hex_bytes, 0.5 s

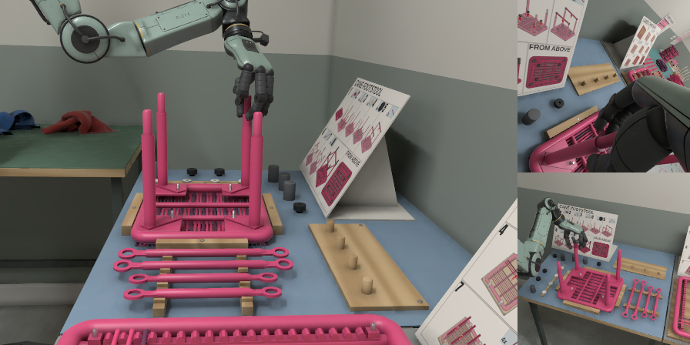R -18 168 1124, -15 98 -10, 52 0 -85, 35, tips 19 29 149, 31 83 150, 8 83 149, -13 48 80. Base. Camera 372, 1 27 96, 100 -3 0

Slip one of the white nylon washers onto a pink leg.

8DC7D564A7E28C4742BDD80381F8018007C48058007ED7FE80080D7FF800800800
